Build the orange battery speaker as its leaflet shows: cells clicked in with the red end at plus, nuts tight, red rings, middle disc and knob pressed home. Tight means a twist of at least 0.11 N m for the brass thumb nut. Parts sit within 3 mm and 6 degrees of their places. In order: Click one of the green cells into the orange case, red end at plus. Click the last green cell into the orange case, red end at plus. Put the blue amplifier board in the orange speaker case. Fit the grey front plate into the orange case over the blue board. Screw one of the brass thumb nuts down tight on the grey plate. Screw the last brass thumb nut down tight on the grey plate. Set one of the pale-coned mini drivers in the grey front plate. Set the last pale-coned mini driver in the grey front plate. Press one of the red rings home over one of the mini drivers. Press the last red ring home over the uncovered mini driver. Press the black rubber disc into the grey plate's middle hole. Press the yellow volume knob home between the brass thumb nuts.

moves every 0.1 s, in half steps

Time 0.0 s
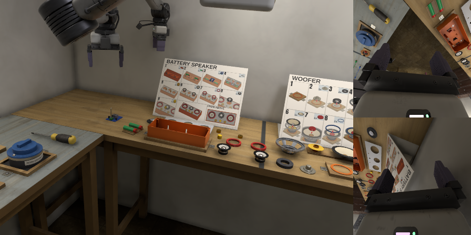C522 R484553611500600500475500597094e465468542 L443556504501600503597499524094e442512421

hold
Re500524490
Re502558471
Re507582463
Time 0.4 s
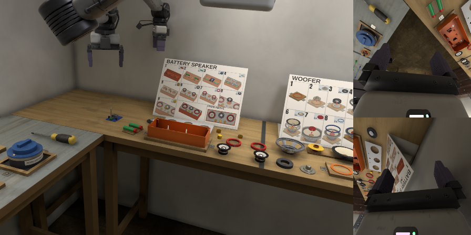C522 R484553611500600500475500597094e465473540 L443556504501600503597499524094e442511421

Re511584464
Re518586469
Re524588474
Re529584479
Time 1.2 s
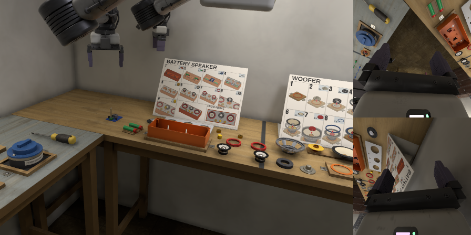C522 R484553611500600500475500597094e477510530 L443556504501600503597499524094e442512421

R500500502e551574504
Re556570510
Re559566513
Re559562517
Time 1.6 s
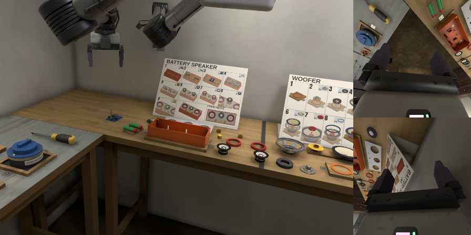C522 R484553611500600500475500597094e488525532 L443556504501600503597499524094e442511421

Re558554520
hold
R500500500e513510504
hold
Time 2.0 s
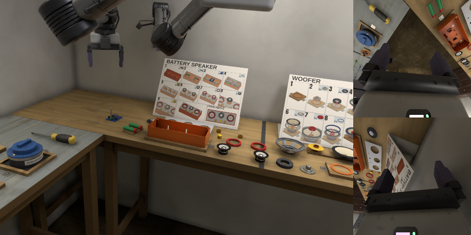C522 R484553611500600500475500597094e496532534 L443556504500600503597499524094e442512421

hold
hold
hold
L504500501502500498500
L511502504505498493500
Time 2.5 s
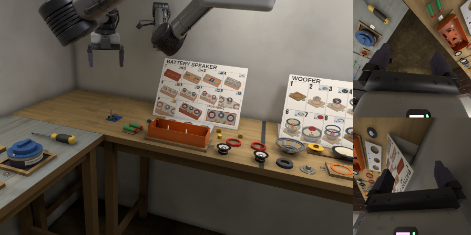C522 R484553611500600500475500597094e496532534 L443556504501600503597498524094e442512421

L518506509508496489500e503506495
L524506515512496484500e503506493
L531506518515494480500e507510491
L539504520520492473500e510516488
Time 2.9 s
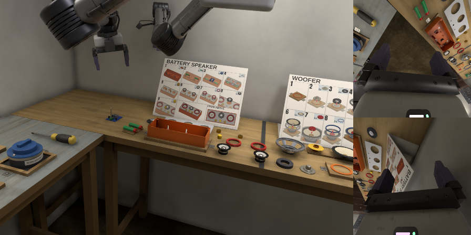C522 R484553611500600500475500597094e496532534 L450557508515598514595482527094e443514420

L546502525523488466500e512518486
L549496529525484462500e514520484
L551488533528482459500e515522481
L552480537532478455500e517524479
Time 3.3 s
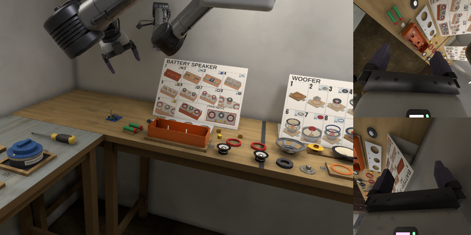C522 R484553611500600500475500597094e496532534 L459556513536588532584455530094e446518417

L548472537533472449500e519526479
L538462539532466445500e523526476
L526454539532462441500e524528474
L514448536531458437500e526530474
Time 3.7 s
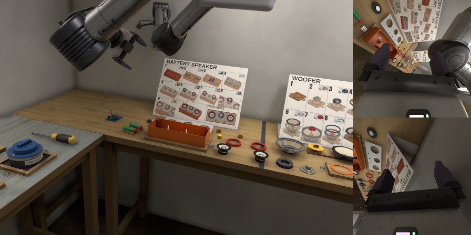C522 R484553611500600500475500597094e496532534 L468547523555552565543415531094e451523412

L495446531531452435500e528530472
L476446526528446431500e532530469
L454452517523442428500e534530469
L434462508521438424500e536528468
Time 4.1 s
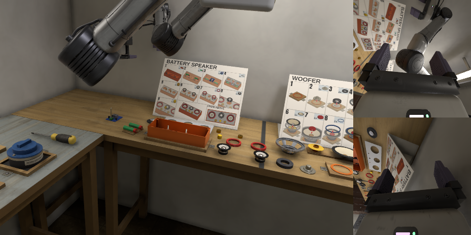C522 R484553611500600500475500597094e496532534 L461536528538511592482403518094e457530405

L416478494517436423500e537528466
L404500480510434422500e539528466
L398524465504432420500e541526465
L397550449500430419500
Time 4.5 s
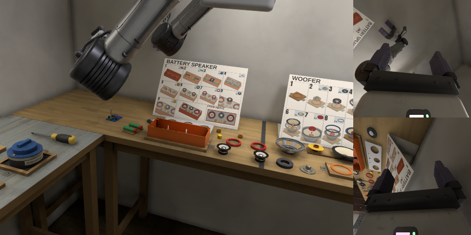C522 R484553611500600500475500597094e496532534 L440537522489496599428431489094e465535398

L405574435496430420500e543522465
L418596423492432418500e544520467
L436614411486436419500e542518467
L457620403482438422500e540516470
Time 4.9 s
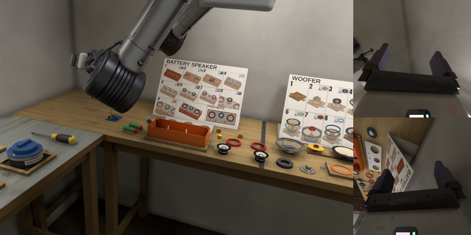C522 R484553611500600500475500597094e496532534 L424559504448524582415479452094e474539391

L475618403479440426500e537514476
L488606407480444432500e534512485
L497590411479448439500e531512493
L504576419478452445500e526514500
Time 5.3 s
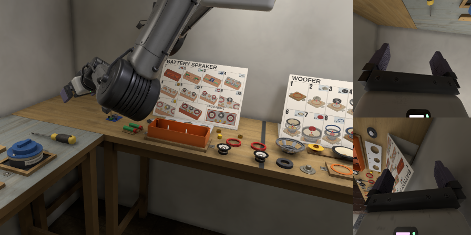C522 R484553611500600500475500597094e496532534 L421581484442563551438506422094e481542387

L511564426478454449500e521514505
L518552433481458452500e519512507
L525544438481464454500e520510509
L532538443481468456500e518510509
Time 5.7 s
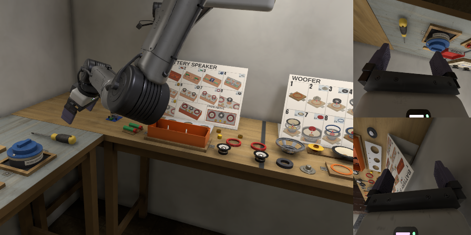C522 R484553611500600500475500597094e496532534 L426592470458587525467511406094e486544387

L537532448482472458500e517508508
L540526454484476462500e515508506
L538520460485480466500e515506506
L537516466487482470500e513506506
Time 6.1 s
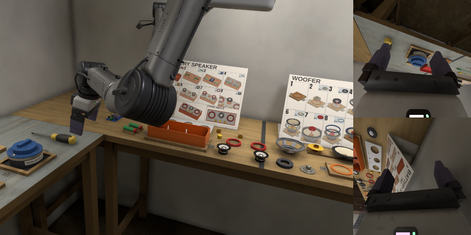C522 R484553611500600500475500597094e496532534 L434597461478597510485507401094e490546389

L534510471490486473500e511504504
L531506475490488477500e509504503
L525504480491490481500e507504503
L520502487494494485500e505504503
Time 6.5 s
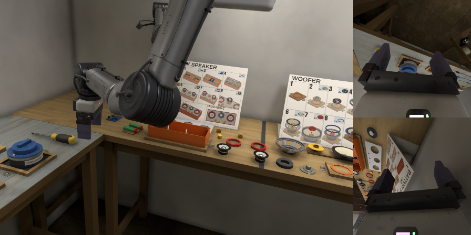C522 R484553611500600500475500597094e496532534 L440599455495600502495501400094e492547389

L513502490497496490500
L507500495499498494500
hold
hold
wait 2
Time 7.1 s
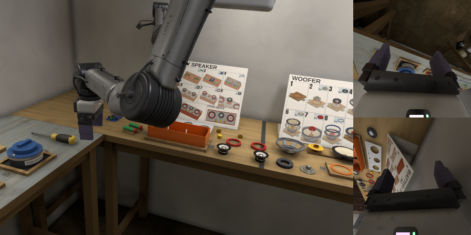C522 R484553611500600500475500597094e496532534 L442599454500600500497500400094e492547389

R500498502502498500500
R498496502504494497500
R499494504506490497500
R497492507508484497500
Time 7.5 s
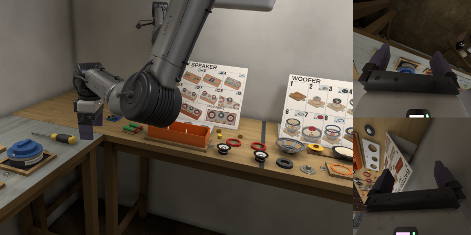C522 R484553612501600502471498596094e497533534 L442599454500600500497500400094e492547389

R498488510509480495500
R496486511511476492500
R494482511513472492500e506504501
R494480511515468490500e506504499
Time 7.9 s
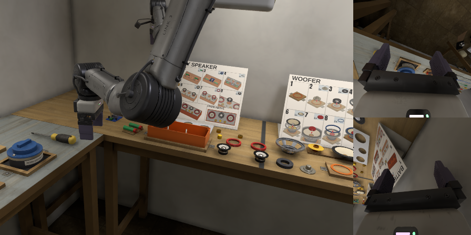C522 R483550614505599511454492589094e499534535 L442599454500600500497500400094e492547389

R492478511516466487500e508506501
R490476514518462485500e513510504
R486472512519456481500e515510504
R483470511519452479500e517512504
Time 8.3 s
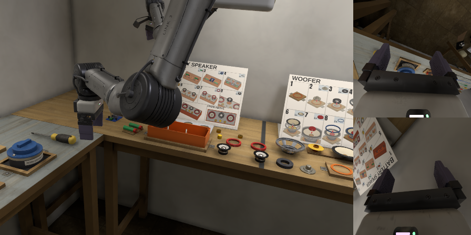C522 R481544617511596527430488570094e501536536 L442599454500600500497500400094e492547390

R479468507519450477500e517512504
R479468505522446472500e518514501
R474466500524444468500e522514501
R469464495523440466500e523514503
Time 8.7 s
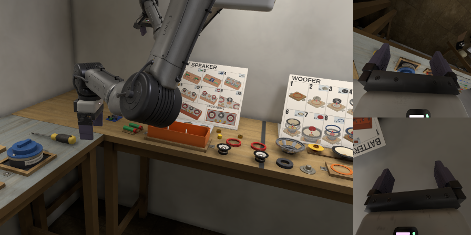C522 R476537618515587547406497535094e505539536 L442599454500600500497500400094e492547390

R466464491523438462500e525514502
R463466485524438458500e525516502
R460466478525436454500e527516502
R455466470527434449500e529516502
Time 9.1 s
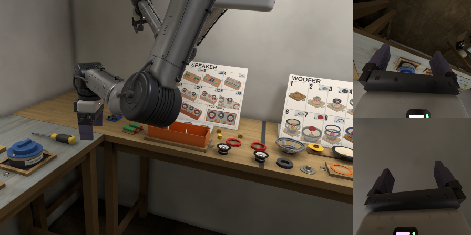C522 R468529614513572568404526490094e511542537 L442599454500600500497500400094e492547390

R452468461526434445500e531514501
R450474451529434439500e533516501
R449478441531434437500e534518499
R449482431533434434500e535516501
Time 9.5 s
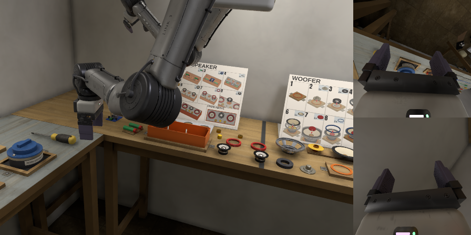C522 R458524606504554584433564462094e518545537 L442599454500600500497500400094e492547390

R445484417537434434500e536516501
R438484400539432435500e535514503
R432482383540432443500e529510506
R427480367538432458500e520504511
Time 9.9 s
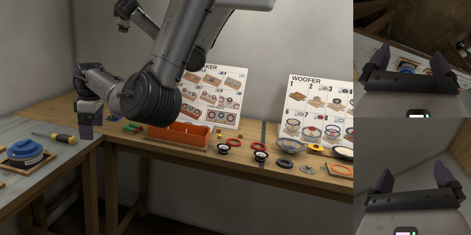C522 R444519582475530592499595468094e525548537 L442599454500600500497500400094e492547390

R425474353531432477500e505500519
R426468343519432495500e490492526
R431464334507432509500e476484532
R442466327496432517500e467478535
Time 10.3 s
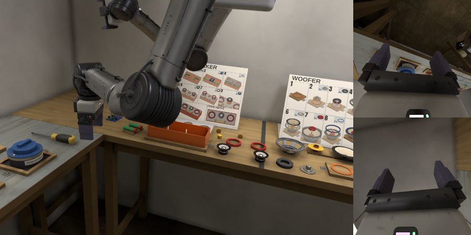C522 R428513548434518573516598490094e523547542 L442599454500600500497500400094e492547390

R459474322488432516500e460474540
R479486321483432511500e458470543
R500502328484434502500e460468544
R522520337485436496500e460464544
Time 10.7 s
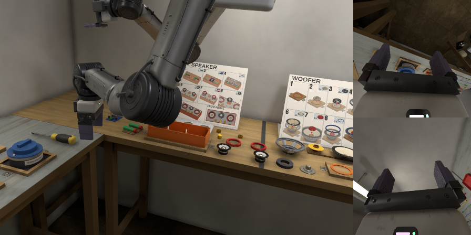C522 R423510515409517537513599489094e514541550 L442599454500600500497500400094e492547390

R540534352486438490500e462462546
R553542371494442485500e460458546
R561544394504448483500e458452543
R564544417514452486500e454444543
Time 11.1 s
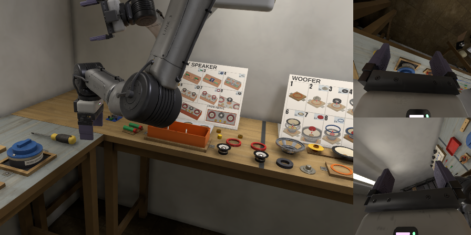C522 R435519481404527490527596495094e506532559 L442599454500600500497500400094e492547389

R562538442525456492500e452438544
R555532463536460497500e450432542
R546526483545462503500e449424540
R538522500548464509500e453420537
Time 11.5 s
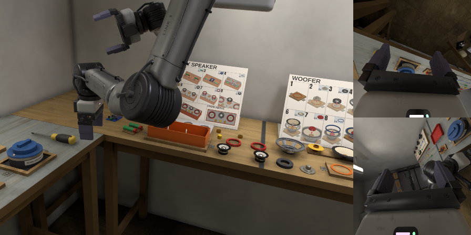C522 R447527472411535470526592529094e496519567 L442599454500600500497500400094e492547389

R533520515550468511500e457418537
R528518526550472513500e462418532
R523518533548474513500e470420529
R518518540546476511500e476422526
